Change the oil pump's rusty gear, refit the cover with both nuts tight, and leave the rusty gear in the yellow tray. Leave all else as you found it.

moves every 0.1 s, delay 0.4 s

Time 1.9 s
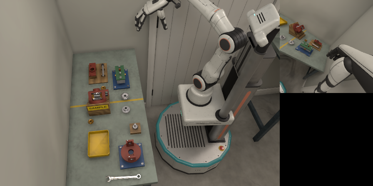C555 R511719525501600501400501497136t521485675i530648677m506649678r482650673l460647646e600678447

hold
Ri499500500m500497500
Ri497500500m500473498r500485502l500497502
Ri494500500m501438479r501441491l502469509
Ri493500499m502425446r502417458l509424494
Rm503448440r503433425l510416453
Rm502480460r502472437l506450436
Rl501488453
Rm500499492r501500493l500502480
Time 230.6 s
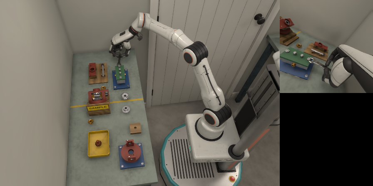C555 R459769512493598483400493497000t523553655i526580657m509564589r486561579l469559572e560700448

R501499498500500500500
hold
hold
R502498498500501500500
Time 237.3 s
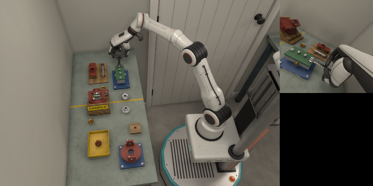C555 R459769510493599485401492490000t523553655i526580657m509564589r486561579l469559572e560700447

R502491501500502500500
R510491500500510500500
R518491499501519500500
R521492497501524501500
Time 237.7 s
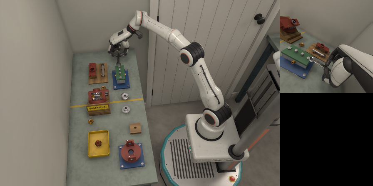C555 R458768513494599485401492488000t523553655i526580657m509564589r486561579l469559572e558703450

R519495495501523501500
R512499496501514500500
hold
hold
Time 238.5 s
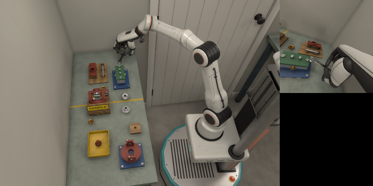C555 R466765513488599489404491525000t523553655i526580657m509564589r486561579l469559572e570689435

R500508499
R501505499
hold
hold
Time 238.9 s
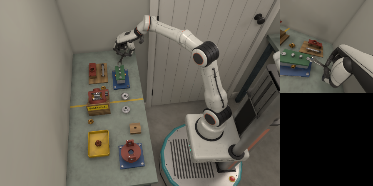C555 R466767512492599491403494522000t523553655i526580657m509564589r486561579l469559572e569689436

R502499498501501501500
R502499498501502502500
R502498498
R500498498
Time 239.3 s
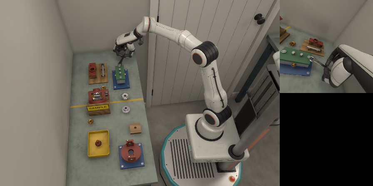C555 R466769512492599491403494522000t523553655i526580657m509564589r486561579l469559572e569689436

R498499498500498500500
R495499498500496500500
R492499499500492500500
R489499500500487500500
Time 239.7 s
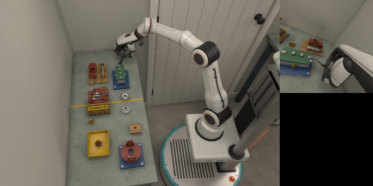C555 R467769512490599492403492524000t523553655i526580657m509564589r486561579l469559572e570688435

R488499500500485500500
R489499499500485500500
R491499498500487500500
R493499497499489501500
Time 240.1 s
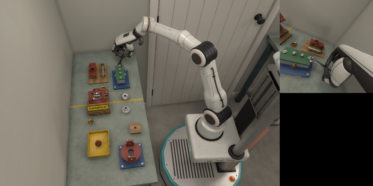C555 R463769512492599491401493512000t523553655i526580657m509564589r486561579l469559572e566692439

R496498497500492501500
R499498498500496500500
R500498498
hold
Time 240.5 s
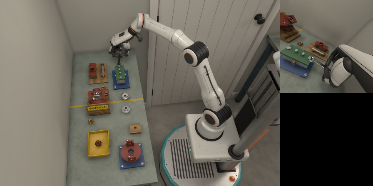C555 R459769512494599490401493492000t523553655i526580657m509564589r486561579l469559572e560699446

R501499499500500501500
hold
R501498499500500500500
R501498499
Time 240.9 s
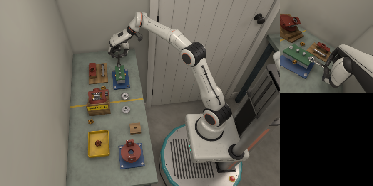C555 R458769511494599489401493488000t523553655i526580657m509564589r486561579l469559572e559700447

hold
hold
hold
R501499498
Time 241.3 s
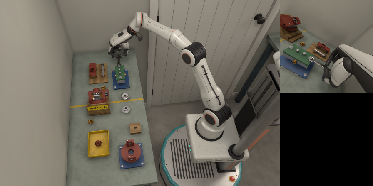C555 R458769511494599489401493488000t523553655i526580657m509564589r486561579l469559572e559700447

R502499496
R502499495
R502498496
R502499497
R502499497
hold
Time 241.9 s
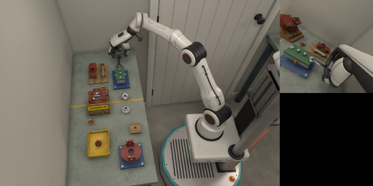C555 R459769510494599489401493488000t523553655i526580657m509564589r486561579l469559572e560699446

R501498498
hold
hold
R502498499503501501500t500507496
